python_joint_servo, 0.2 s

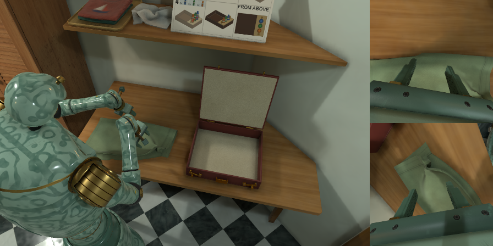R joints 22 -4 -40 109 45 -136 -4, 429 -25 153, 39 2 -92, -92 -5 -39, 63. L joints 43 29 -52 102 56 -108 -85, 530 177 144, 48 9 -88, 18 -98 0, 63. Torso joints 393. Base. Camera -105 -654 1184, 54 38 -75, 59 -81 1
right.servo_j([0.389, -0.064, -0.692, 1.904, 0.793, -2.373, -0.076])
right.gripper.move(0.063)
left.servo_j([0.745, 0.498, -0.901, 1.772, 0.985, -1.889, -1.490])
left.gripper.move(0.063)
torso.move(0.393)
base.move(0.000, 0.000, 0.000)

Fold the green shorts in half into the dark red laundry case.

right.servo_j([0.383, -0.098, -0.685, 1.865, 0.804, -2.380, 0.033])
left.servo_j([0.759, 0.481, -0.895, 1.718, 1.013, -1.877, -1.510])
